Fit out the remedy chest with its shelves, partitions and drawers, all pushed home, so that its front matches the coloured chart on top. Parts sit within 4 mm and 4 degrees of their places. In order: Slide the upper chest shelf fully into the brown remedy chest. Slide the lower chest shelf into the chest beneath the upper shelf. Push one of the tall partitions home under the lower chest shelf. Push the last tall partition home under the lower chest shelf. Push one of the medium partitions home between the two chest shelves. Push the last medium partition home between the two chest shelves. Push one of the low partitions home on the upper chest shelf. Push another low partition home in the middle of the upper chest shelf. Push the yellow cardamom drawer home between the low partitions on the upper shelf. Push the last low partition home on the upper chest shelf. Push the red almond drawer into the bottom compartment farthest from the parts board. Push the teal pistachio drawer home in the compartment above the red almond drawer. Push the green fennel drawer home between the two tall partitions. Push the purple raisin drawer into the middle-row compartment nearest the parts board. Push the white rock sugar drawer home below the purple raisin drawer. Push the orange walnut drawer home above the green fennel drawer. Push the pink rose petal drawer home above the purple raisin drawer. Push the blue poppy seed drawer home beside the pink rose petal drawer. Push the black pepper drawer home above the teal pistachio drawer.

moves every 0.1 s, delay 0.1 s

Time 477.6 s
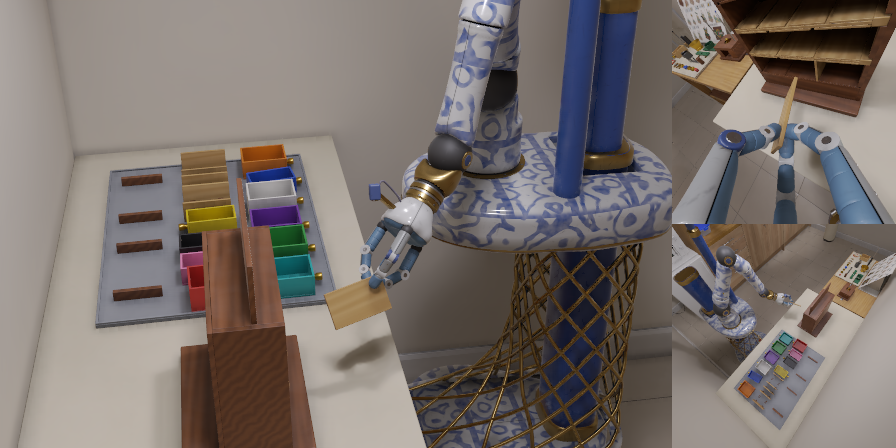C530 R507725590442557441483562576000t500489646i507503646m497505642e567618657

R519497471509509517500t498523486
R505509470512509513500t498523486
R490520472513508510500t498523486
R478529471515508509500t498523486
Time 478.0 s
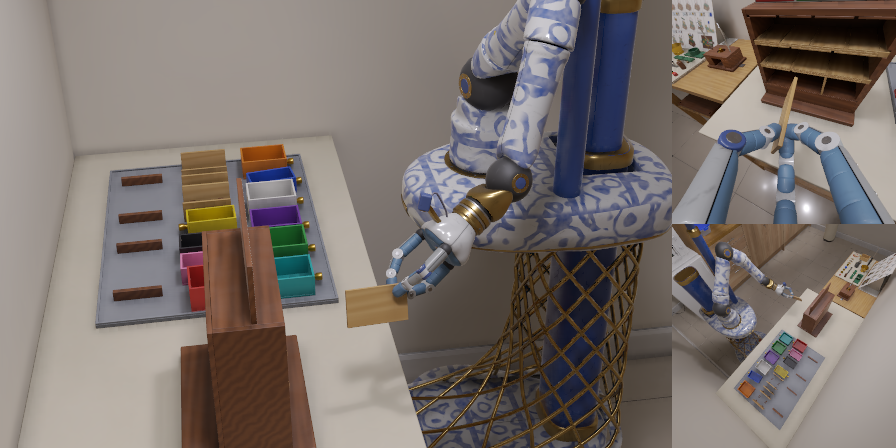C530 R511725578424550458482546587000t500489646i507503646m497505642e582631645

R471535470517509508500t498523486
R472533474515507506500t498523485i478485482
R475525480511505505500t498523485
R477514487506503503500t498523486
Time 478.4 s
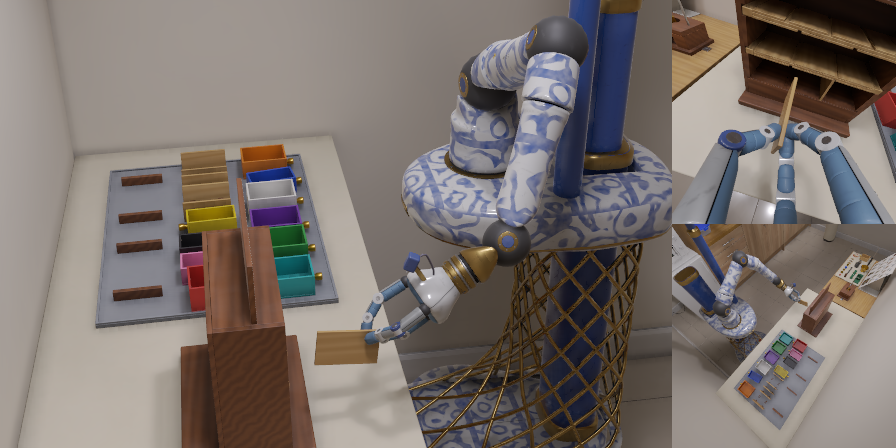C530 R500738568416549477489525596000t500489646i507503646m497505642e576646632

R478505493502501501500t498523486
R486500497t498523486
R495500499500499500500t498523486
Rt498523486
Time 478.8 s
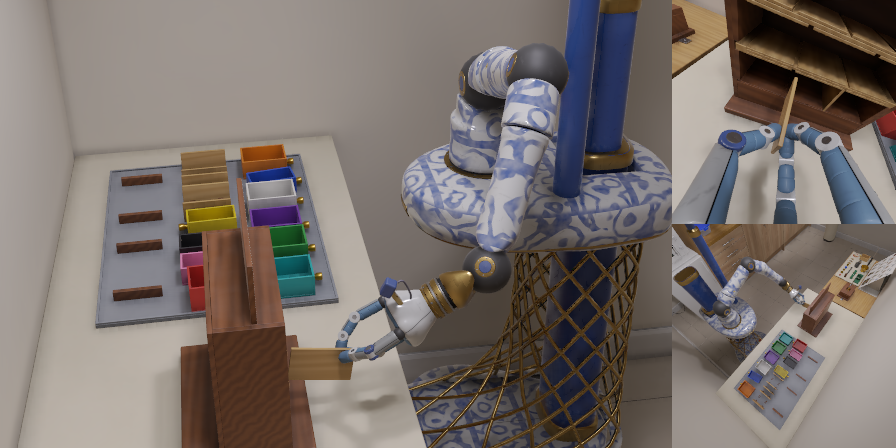C530 R491741564414548483491519598000t500489646i507503646m497505642e569654627

Rt498523486
R500499500t498523486
R499499499t498523486
R497500497500499500500t498523486
R495501497500498500500t498523486i477485482
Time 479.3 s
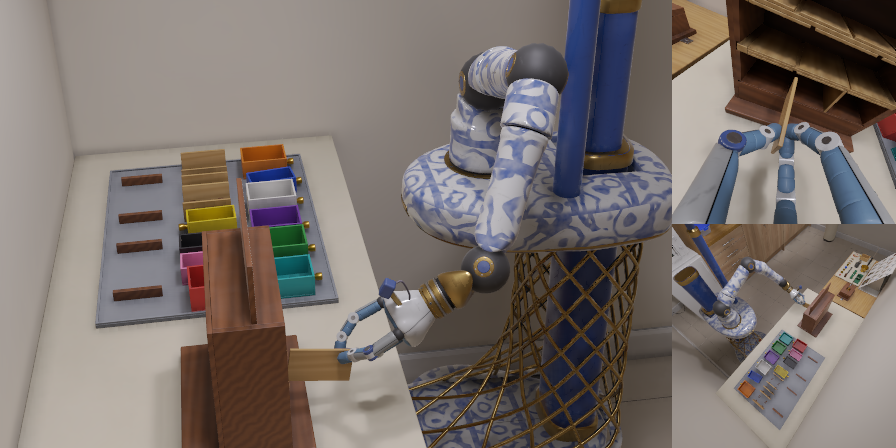C530 R491741564414548482490519598000t500489646i507503646m497505642e569654627

R495500498t499523486
R500500501t499522485i474485478
R501501501t499522485
Rt499522485
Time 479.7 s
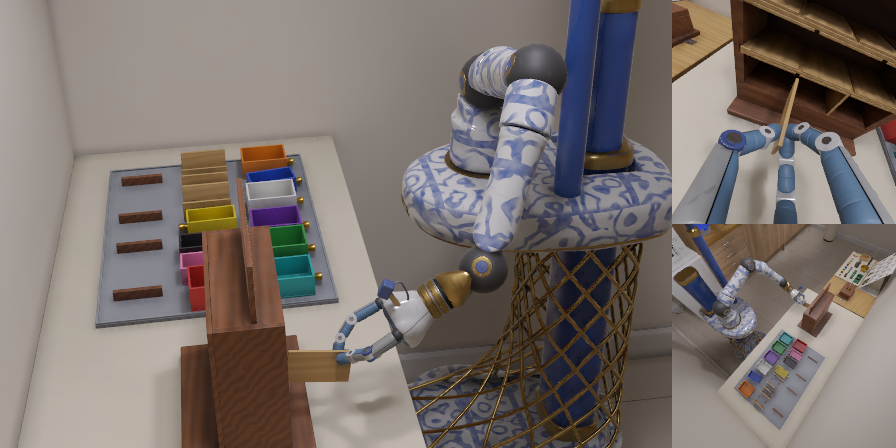C530 R490741563415548481489519598000t500489646i506503646m497505642e569654627

Rt499522486
Rt499522486
Rt499522486
R502500500t499522486
R508500501t499522486
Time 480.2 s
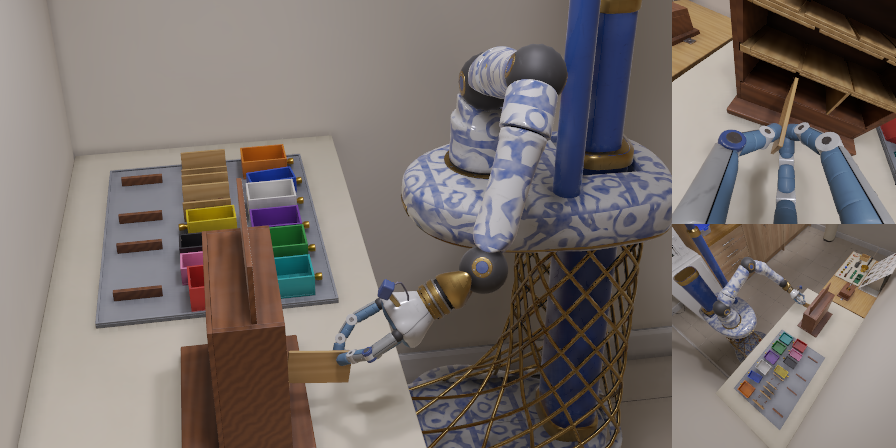C530 R491741563415548481489519598000t500490646i506503646m497505642e569654627

R510500502t499522486
Rt499522486
Rt499522486
Rt499522486
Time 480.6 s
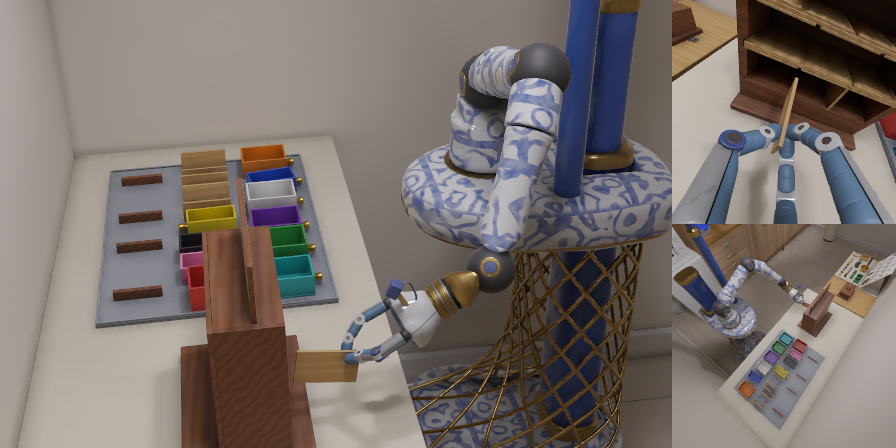C530 R493742564415548481489519598000t500490646i506503646m497505642e570653628

Rt499522486
Rt499522486
R497499499t499522486
R495499499t499522486
R494500499t499522486
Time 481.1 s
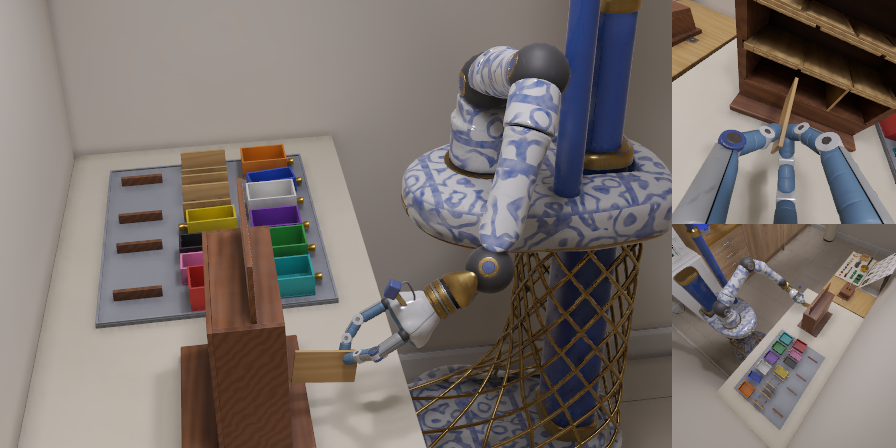C530 R492741563415548481489519598000t500490646i506503646m497505642e569653627

R495499499t499522486
R495499498501499500500t499522486
R495499499t499522486
R494500499t499522486
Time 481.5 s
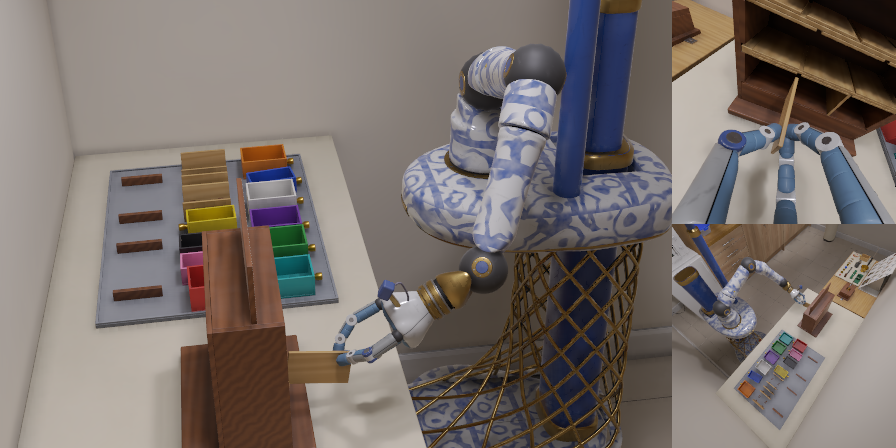C530 R490741563415548481488518598000t500490646i506503646m497505642e568654627

R494500499t499522486
R494500499t499522486
R494499499t499522486
R495499499t499522486
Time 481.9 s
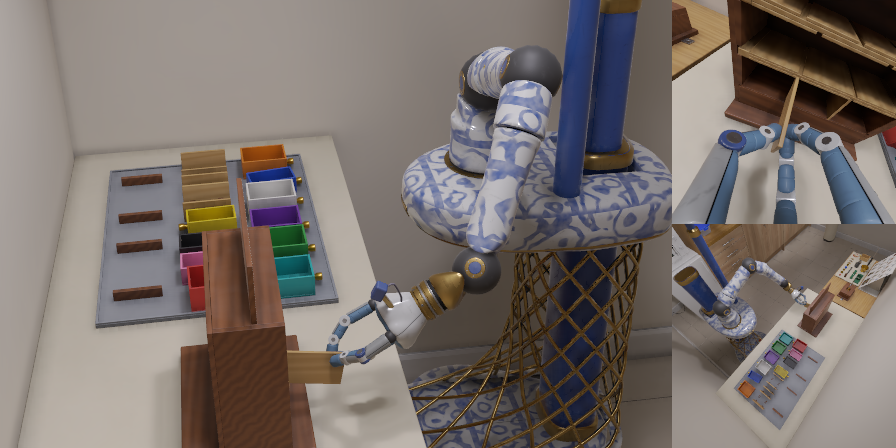C530 R487741562415548481488518598000t500490646i506504646m497505642e566654627

R497500500t499522486
Rt499522486
Rt499522486
Rt499522486
R501500500t499522486
R505500501t499522486
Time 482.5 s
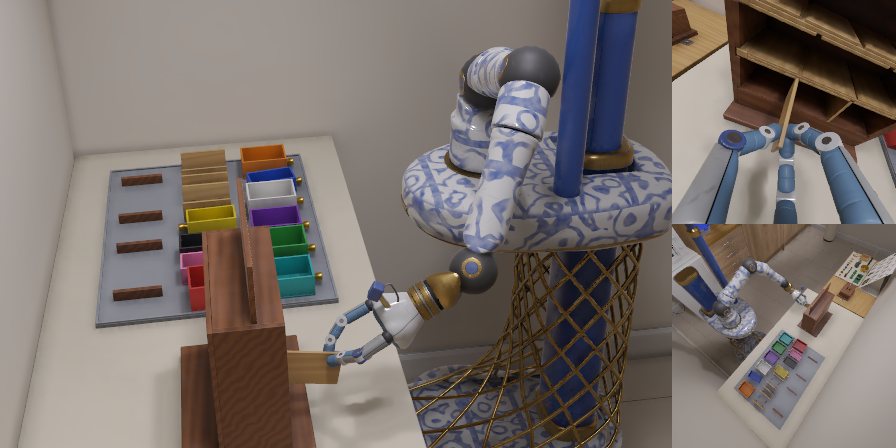C530 R487741562415548481488518598000t500490646i506504646m497505642e566654627

R510500502t499522486
R512499502t499522486
R510499502t499522486
R505500501t499522486
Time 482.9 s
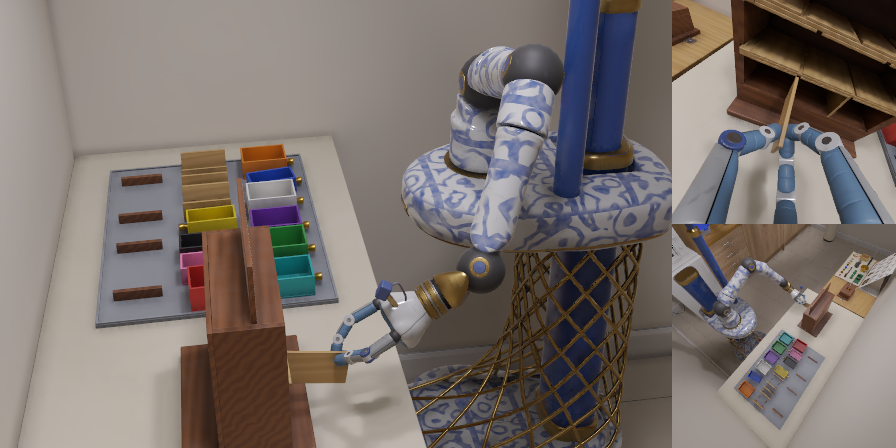C530 R491741563415548481488518598000t500490646i506504646m497505642e568653627

Rt499522486
Rt499522486
Rt499522486
R499499501500501499500t499522486
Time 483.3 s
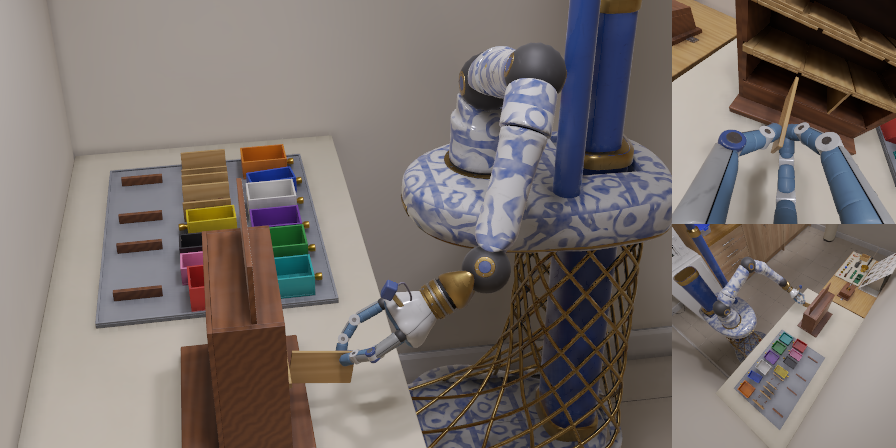C530 R492741563415549481488518598000t500490646i506504646m497505642e568653627

R499495500500502495500t499522486
R499492499501502491500t499522486
R500491498501502489500t499522486
R499492498501502490500t499522486
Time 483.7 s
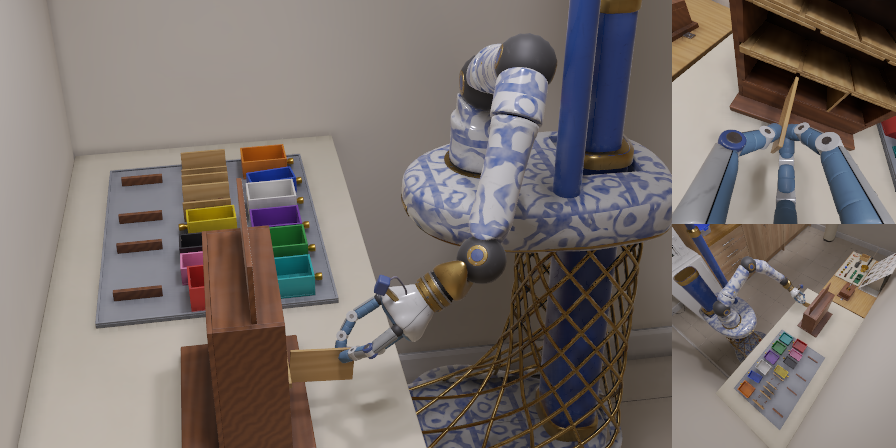C530 R491739563419556483492518598000t500490646i506504646m497505642e565650629

Rt499522486
Rt499522486
Rt499522486
Rt499522486
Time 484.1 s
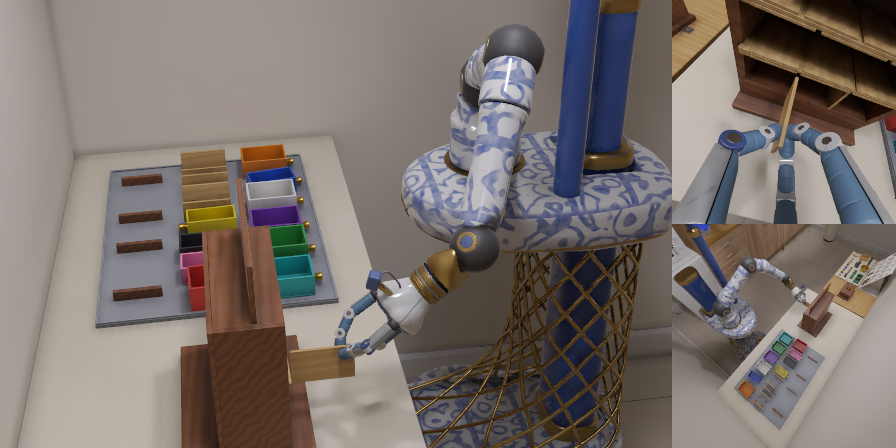C530 R491738562423562484495518598000t500490646i506504646m497505642e560646630

R499499500t499522486
R498498500t499522486
R496498500t499522486
R494499499t499522486
R494500499t499522486
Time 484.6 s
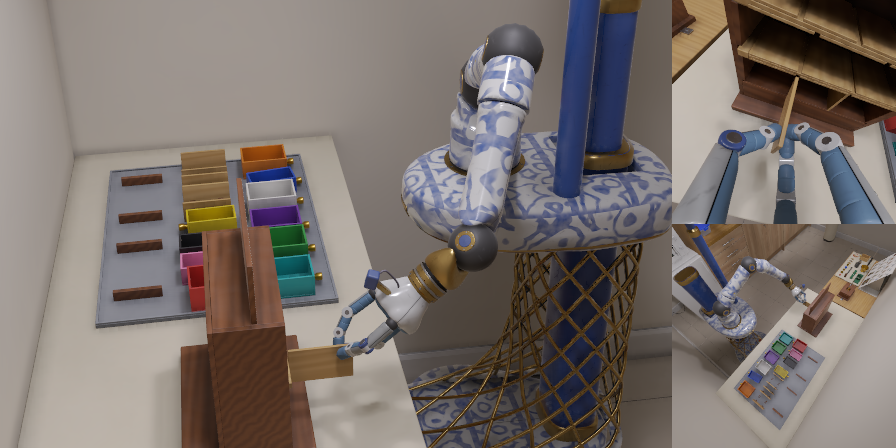C530 R490737562423562484495518598000t500490646i506504646m497505642e559646631

R494500499t499522486
R495500499t499522486
R495500499t499522486
R495499499t499522486
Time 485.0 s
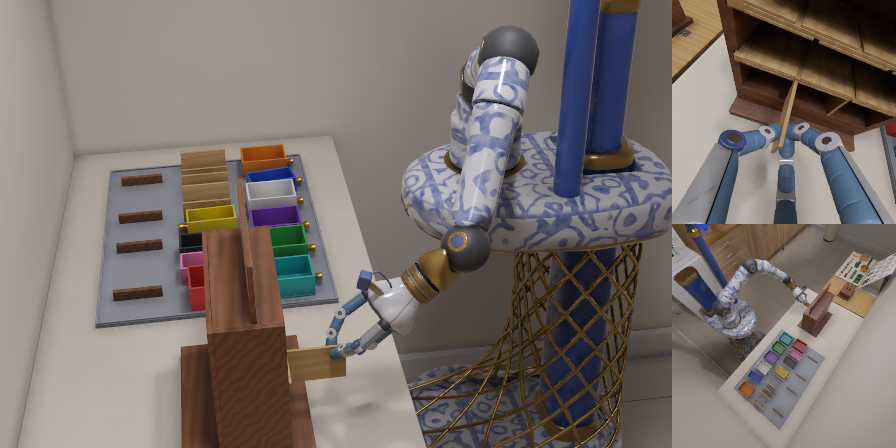C530 R487738562423562484495518598000t500490646i506504646m497505642e557647630

R497499500t499522486
Rt499522486
Rt499522486
Rt499522486
R498500500t499522486
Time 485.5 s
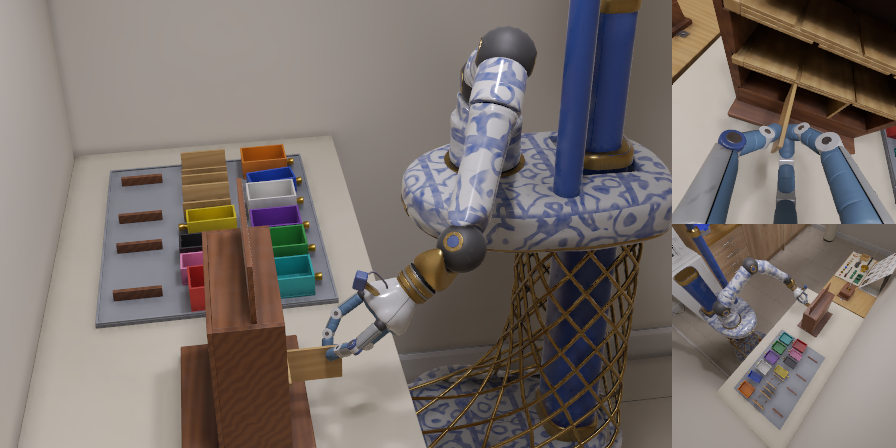C530 R486737562423561484495518598000t500490646i506504646m497505642e557647630

R494500499t499522486
R490500498t499522486
R487499498499500500500t499522486e497504498
R487499498t499522486
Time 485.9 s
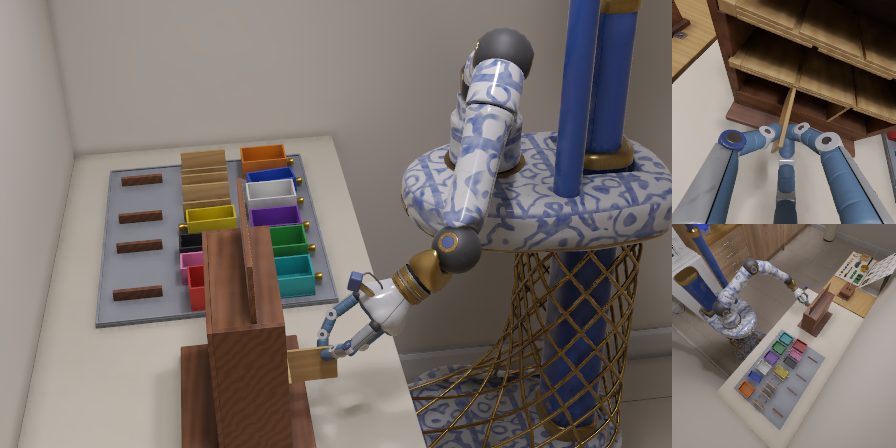C530 R483738561423562484495518598000t500490646i506504646m497505642e555648630

R488500498t499522486
R489500498t499515491i482490487m512491491
R492500499t500504498i495497497m503498498
R495500499t500499500i501500500m499500500
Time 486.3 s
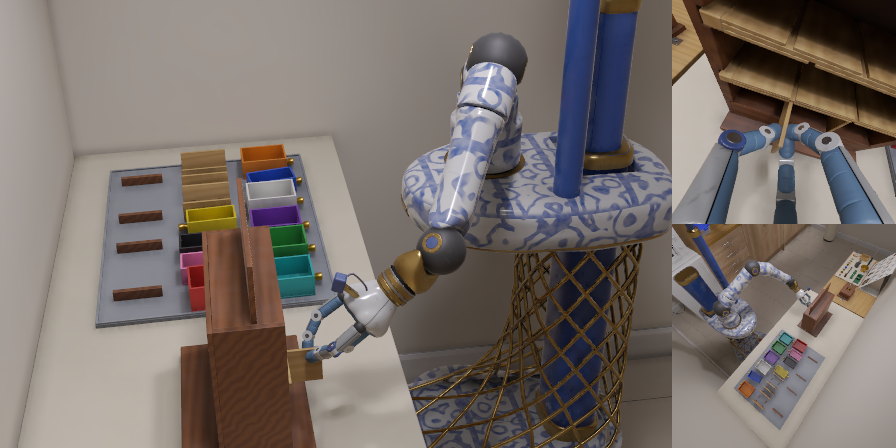C530 R478737560423561484495519598000t500489646i506504646m497506642e553650629

R496499499t500499500i501500500m499500500
R497499500t500499500i501501500m498500500
Rt500498499i501501499m498501500
Rt500493499i507504499m493503501
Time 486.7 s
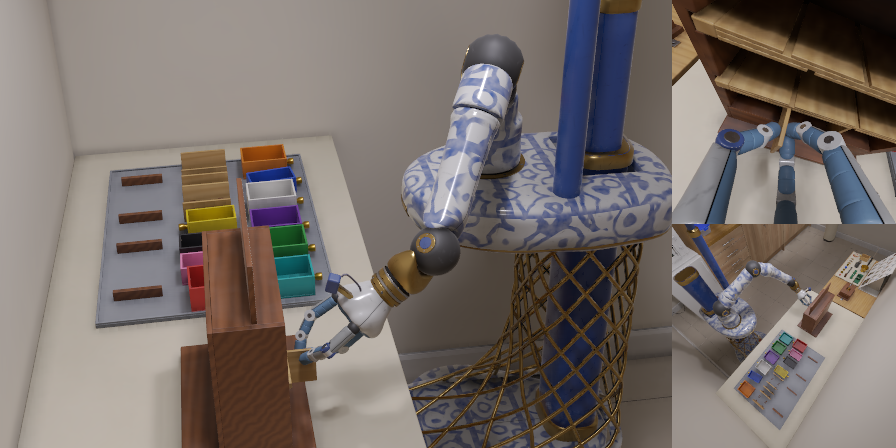C530 R476737560423561484495519598005t500487646i509505647m495507643e552650629

Rt500492500i508505500m489503503
R503502501501500501500t500494501i507504500m489503503
R512506503504498504500t500499501m493501502
R520510504507496506500m497500501
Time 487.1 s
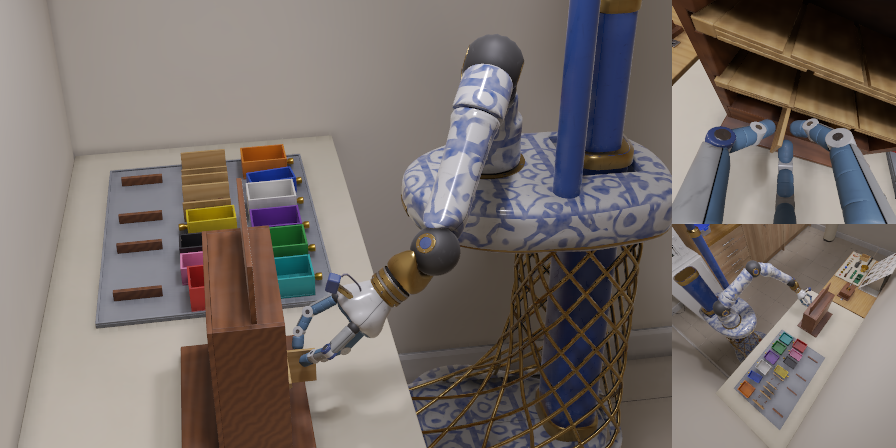C530 R477738561422561485494517598022t500479646i516509646m485510645e554651629

R526513505509496507500
R525514503509496507500m499500501
R517509496506497505500
R507504492503499503500
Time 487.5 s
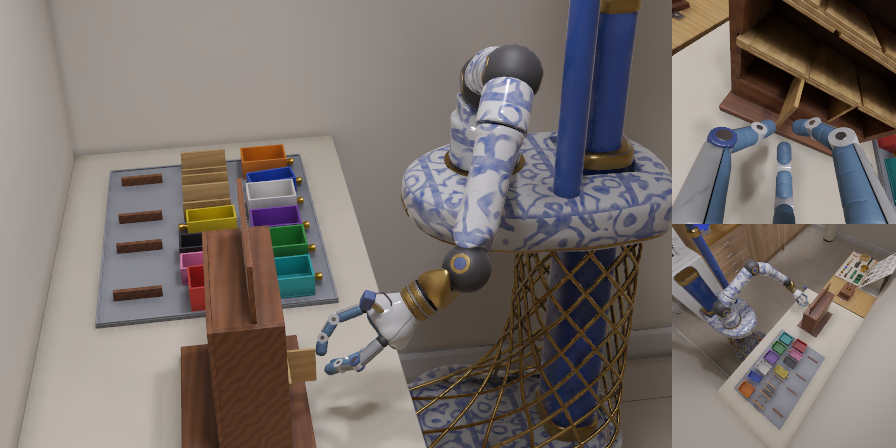C530 R488743561417555487487504599023t500480647i517510646m483510646e561656626

R496501492
R487501493
R480500494
R475500496
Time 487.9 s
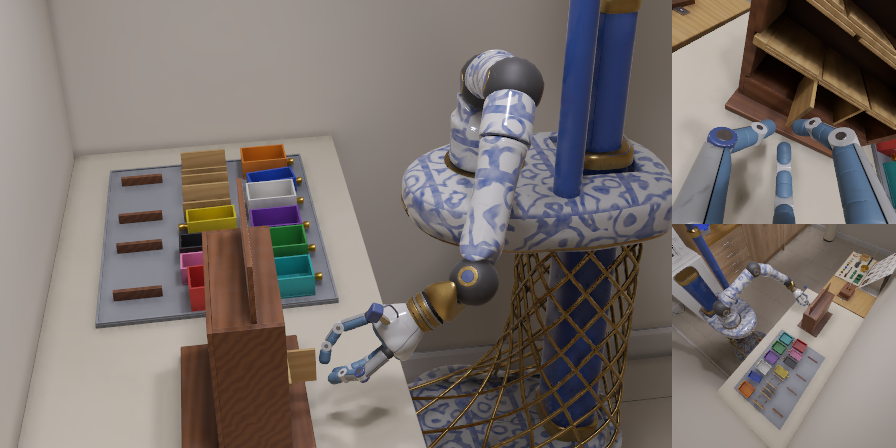C530 R485744558416553488486502599023t500480647i517510646m483510647e557659625

R475500497e488506498
R479499497e490506498
R485499497e492505499
R491500498
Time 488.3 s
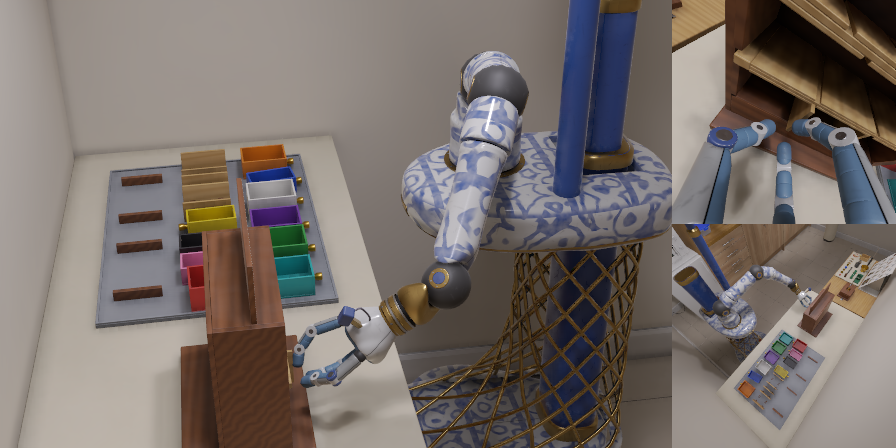C530 R475744557416554488487502599023t500480647i517510646m483510647e552662624

hold
R499499500
hold
hold
hold
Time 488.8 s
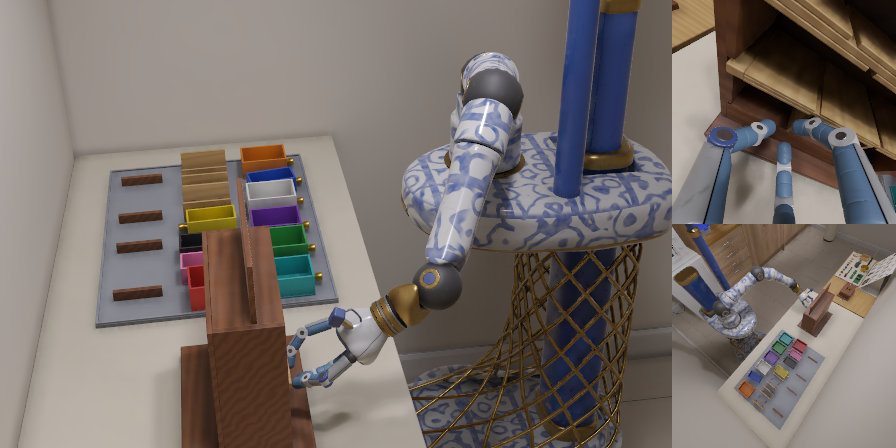C530 R473744556416553487486502599023t500480647i517510646m483510647e552662624

R505499502
R509497504501500498500
R507492506502500494500
R503488508502500490500
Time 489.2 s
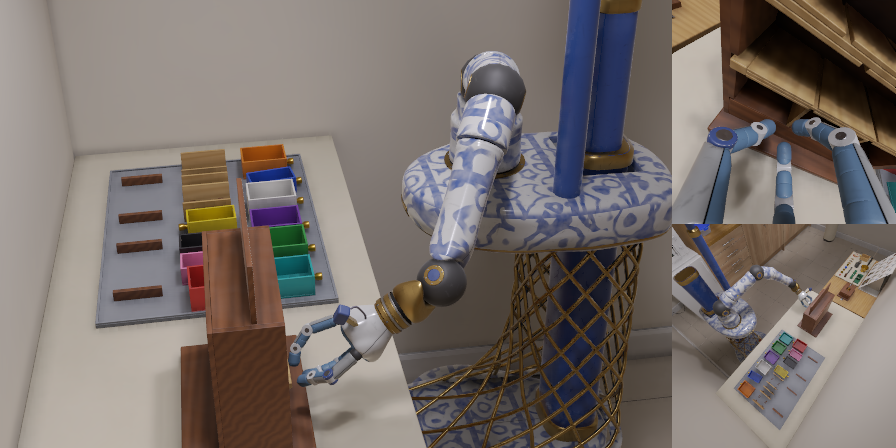C530 R476742558419557488486501599023t500480647i517510646m483510647e552658626

R500485509502500488500
R498484509502500488500
R496489506501500492500
R494495502500500496500
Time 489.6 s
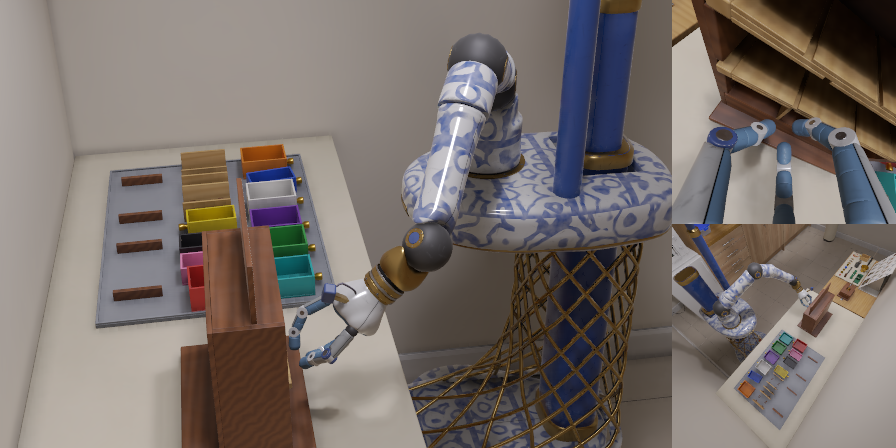C530 R475737561428569489486502599023t500480647i517510646m483510647e545649631

R494498499
R493499499
hold
hold
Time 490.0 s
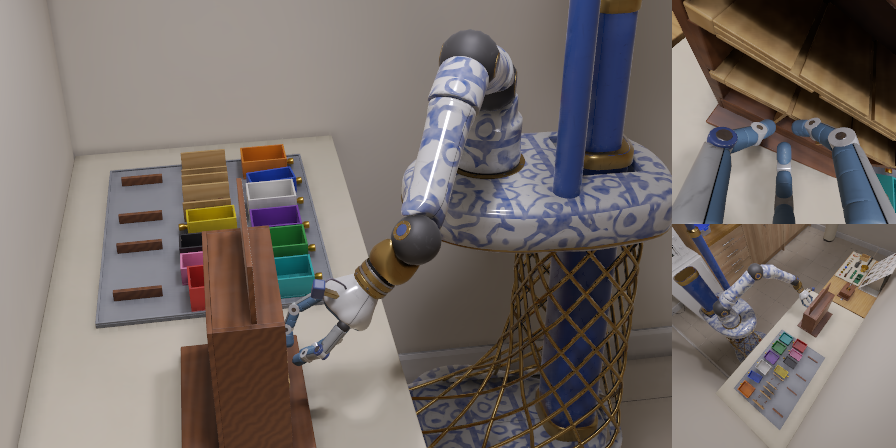C530 R473737561429570489486502599023t500480647i516509646m483510647e543649632

Ri501501501
hold
R501500501
R510500503i501501501
R519499507i501500500
R523498518
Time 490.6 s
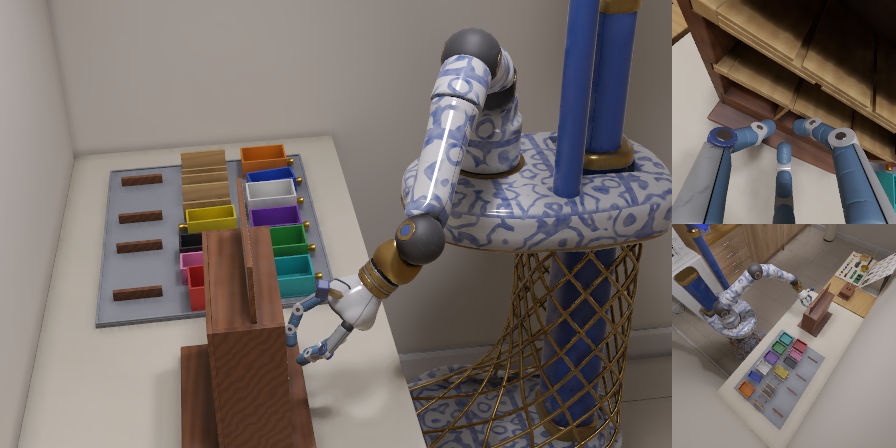C530 R477737562429570488486502599024t500480647i517510647m483510647e545647632

R520498529501500499500i500500499
R507497537e512475515
R493497543501500499500e507475517
R484497550501500498500e501475519
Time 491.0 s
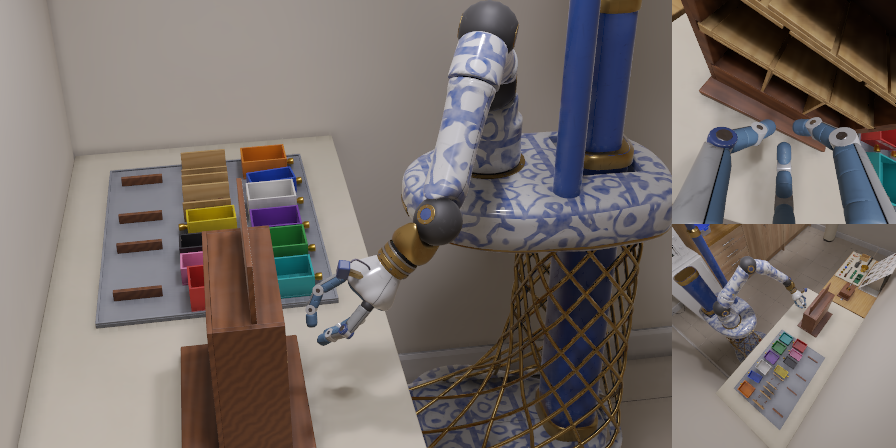C530 R481736578430570488485502599024t500480647i517510646m483510647e551636638

R479496555
R478496558501501498500
R478497558
R477498558501500498500
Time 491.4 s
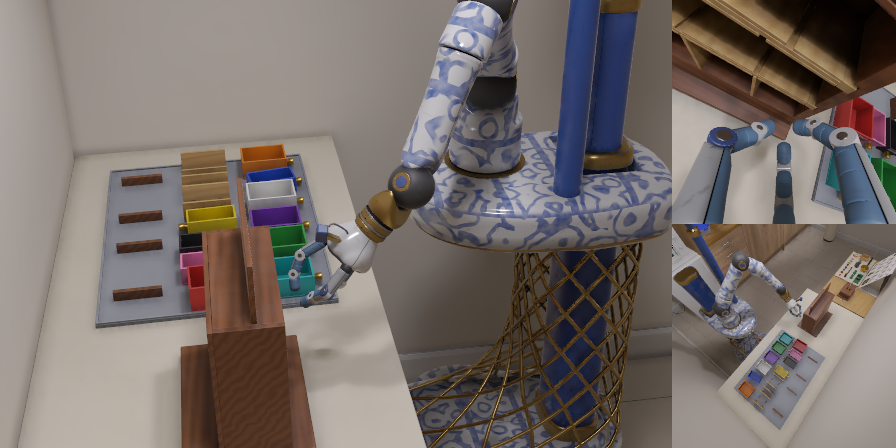C530 R473734603432572489486502599024t500480647i517510646m483510647e551626647

R477498557
R478498558501501499500
R478500558501501498500
R477501558
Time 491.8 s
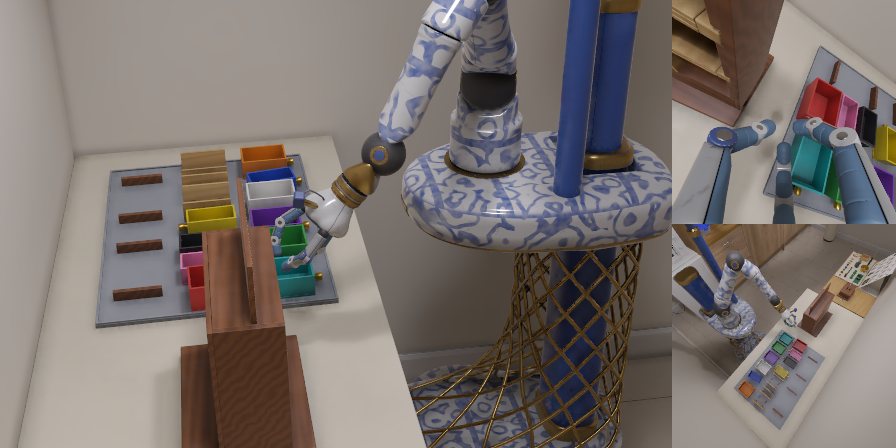C530 R464734629434574490486501599024t500480647i517510646m483510647e545620657

R477501558501500498500
R478501557
R478502557500500498500
R478502557500500498500
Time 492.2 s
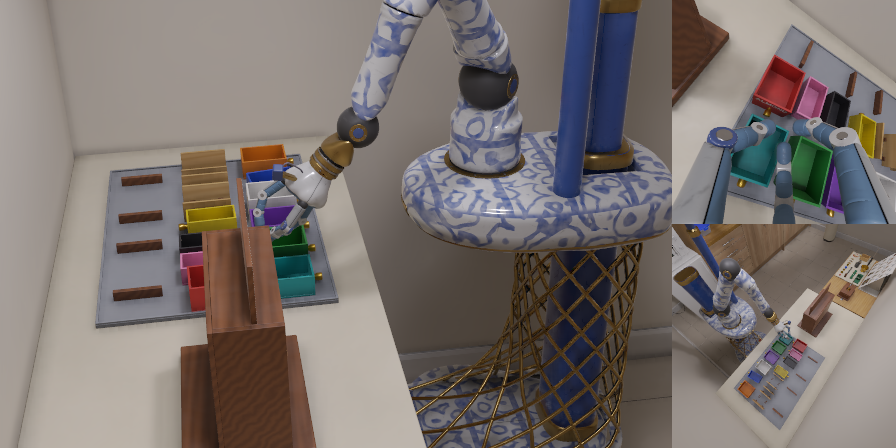C530 R455735655436576491487501599024t500480647i517510646m483510647e531615674

R478502557
R478503558501499498500
R477504558
R477505558500500498500
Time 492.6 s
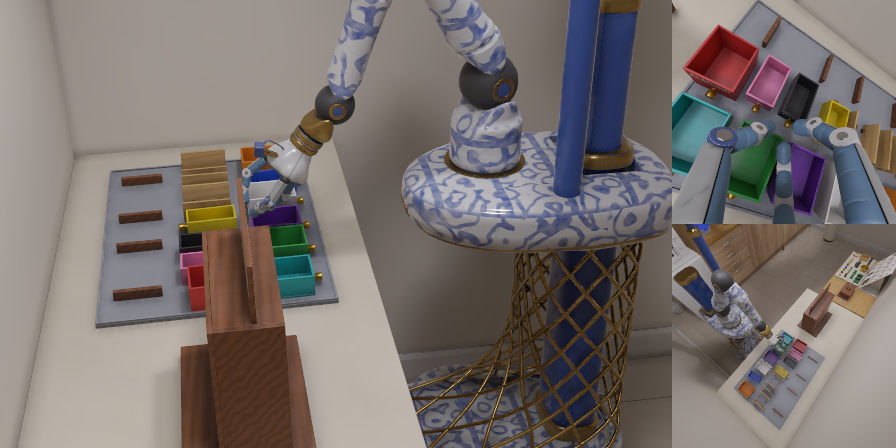C530 R446736681438578491486500599024t500480647i517510646m483510647e521615692

R478505558
R478505559501500499500
R478506559501500498500
R478507558
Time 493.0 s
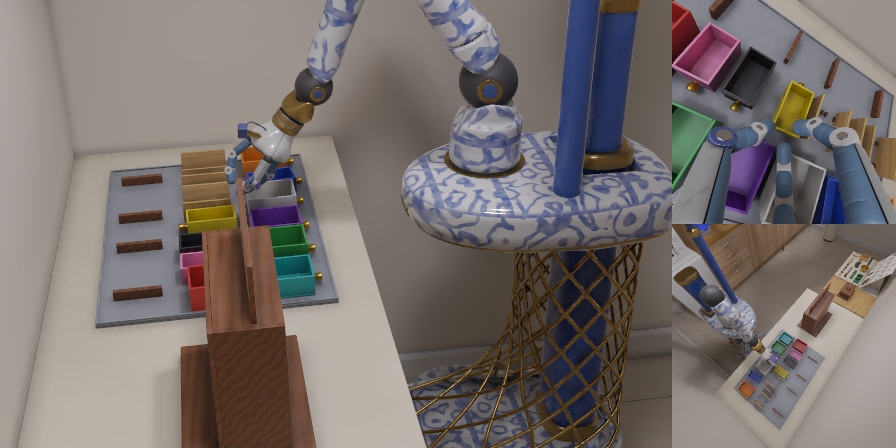C530 R438739707440580491486500599024t500480647i517510646m483510647e514618712

R478507558500501499500
R479508558500500499500
R479508556500500499500
R482506549500501499500
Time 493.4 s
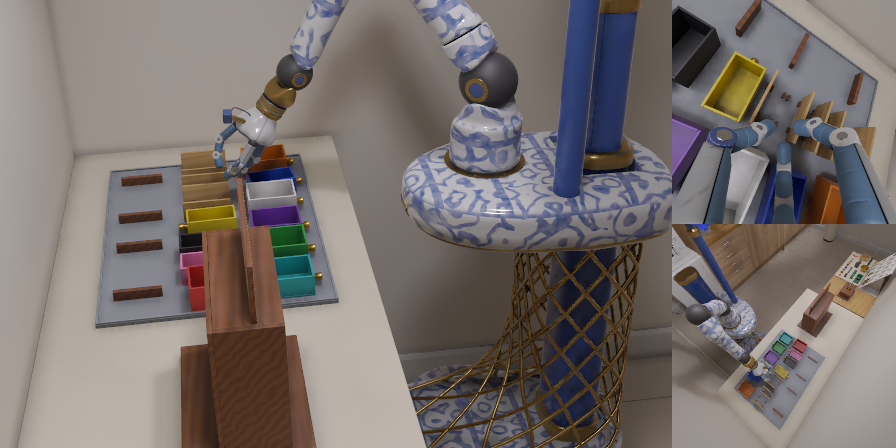C530 R429743732442581492486500599024t500480647i517510646m483510647e513627738

R486505539
R491506525501500500500
R495508514
R498505505500500500500
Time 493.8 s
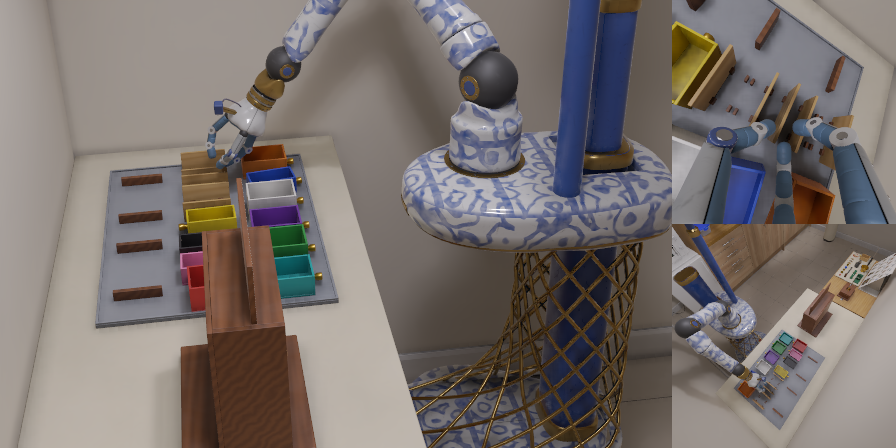C530 R425746744443582492486500599024t500480647i517510646m483510647e515634751

hold
R501500500
hold
R500501500
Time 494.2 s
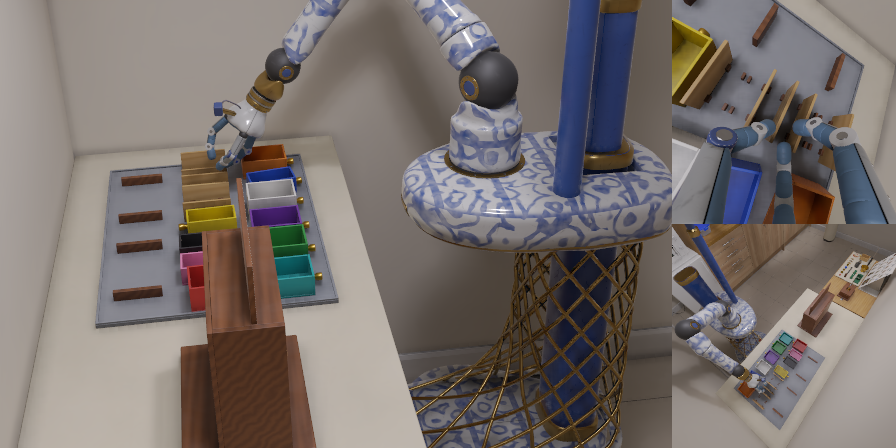C530 R425746745443582492486500599024t500480647i517510646m483510647e515635751

R501505500
R501510499500500499500
R501513499
R500512499t500503500i499499500m503499500
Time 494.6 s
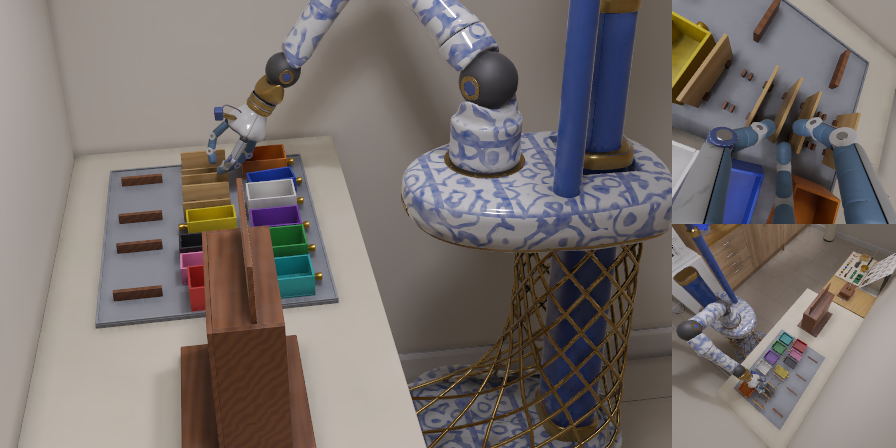C530 R425750744444582492486500599024t500480647i517510646m483510647e513636751

R500510500t500505500i497498500m504497500
R500508500m504497500
R501506500t500505500i496498500m505497500
Rt500505500i496498500m505497500
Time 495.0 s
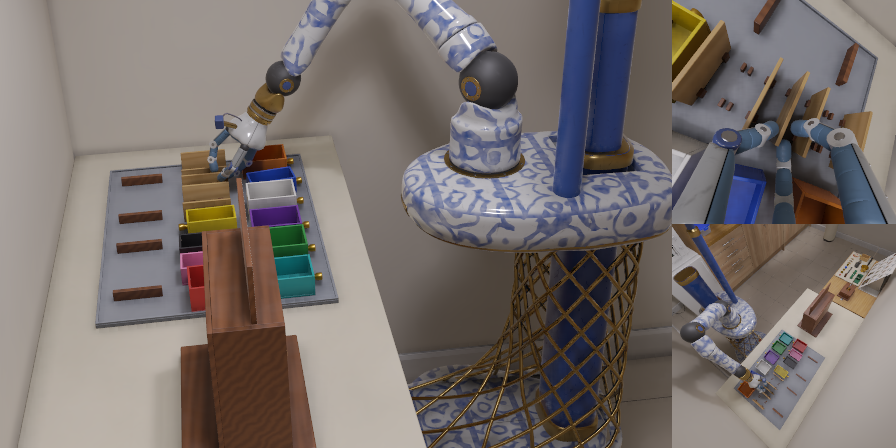C530 R425754744444582492486500599016t500485647i515509646m486508647e511638750

R500501500t500505500i496498500m505498500
Rt500505500i496498500m505497500
Rt500499499i496497500m500500499
Rt500499499i496497500
